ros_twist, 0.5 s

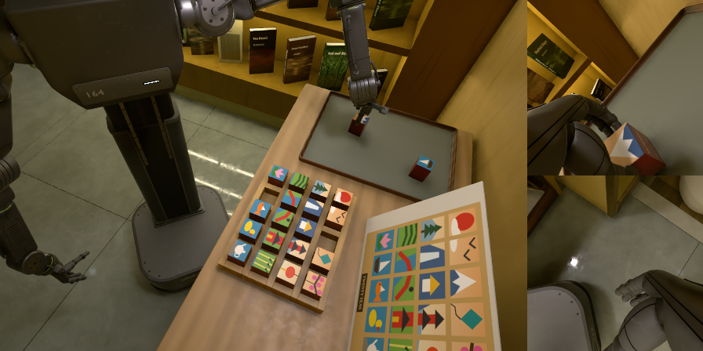R 179 -331 549, -40 68 -61, 43 -45 -78, 81, tips 13 -10 103, 18 89 104, 3 90 105, -11 90 102, -24 88 86. L 178 655 918, 0 0 -100, 54 -84 0, 41, tips 13 -12 104, 20 -66 105, 5 -66 105, -8 -34 55, -18 -33 50. Base. Camera 732 49 1608, -53 26 -81, 38 92 4

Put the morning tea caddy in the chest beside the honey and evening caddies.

right_twist: {linear: {x: 0.000, y: 0.000, z: 0.000}, angular: {x: 0.00, y: 0.00, z: 0.00}}
right_gripper: {position: 0.081}
right_thumb: {thumb_x: 0.000, thumb_y: 0.000, thumb_z: 0.000}
right_index: {index_x: 0.000, index_y: 0.000, index_z: 0.000}
right_middle: {middle_x: 0.000, middle_y: 0.000, middle_z: 0.000}
right_ring: {ring_x: 0.000, ring_y: 0.000, ring_z: 0.000}
right_little: {little_x: 0.000, little_y: 0.000, little_z: 0.000}
left_twist: {linear: {x: 0.057, y: -0.022, z: 0.137}, angular: {x: 0.00, y: 0.00, z: -0.35}}
left_gripper: {position: 0.024}
left_thumb: {thumb_x: 0.000, thumb_y: -0.022, thumb_z: -0.005}
left_index: {index_x: -0.001, index_y: 0.015, index_z: -0.004}
left_middle: {middle_x: 0.000, middle_y: 0.013, middle_z: -0.004}
left_ring: {ring_x: 0.000, ring_y: 0.000, ring_z: -0.007}
left_little: {little_x: 0.002, little_y: 0.000, little_z: -0.007}
cmd_vel: {linear: {x: 0.000, y: 0.000}, angular: {z: 0.000}}
